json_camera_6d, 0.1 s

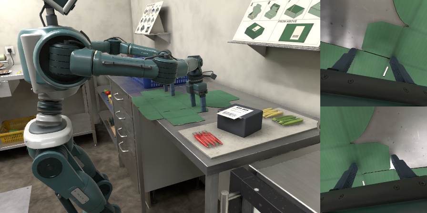R 179 0 1152, 14 93 34, 37 27 -89, 81. L 53 -86 1417, 13 91 39, 39 32 -86, 81. Base. Camera 402, -4 -94 -33
{"right": {"position": [0.179, 0.000, 1.152], "rotation": [0.917, -0.254, 0.307, 0.372, 0.271, -0.888], "gripper": 0.081}, "left": {"position": [0.053, -0.086, 1.417], "rotation": [0.912, -0.262, 0.317, 0.391, 0.316, -0.864], "gripper": 0.081}, "base": [0.000, 0.000, 0.000]}

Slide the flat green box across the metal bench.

{"right": {"position": [0.176, 0.007, 1.154], "rotation": [0.916, -0.235, 0.324, 0.380, 0.256, -0.889], "gripper": 0.081}, "left": {"position": [0.049, -0.080, 1.419], "rotation": [0.919, -0.236, 0.315, 0.382, 0.336, -0.861], "gripper": 0.081}, "base": [0.000, 0.000, 0.000]}
